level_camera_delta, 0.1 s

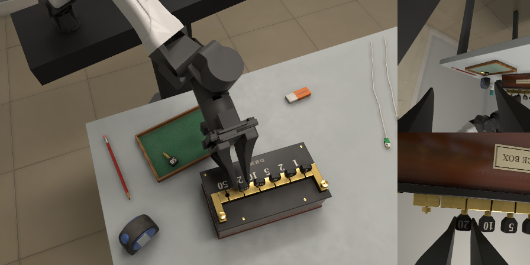R 48 545 212, 34 34 -88, 93 0 36, 19. L 34 494 741, -44 60 -66, 89 22 -40, 75. Camera 648, -4 87 50, 100 5 0

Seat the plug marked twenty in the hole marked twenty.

R502500500500517500490 L500500500
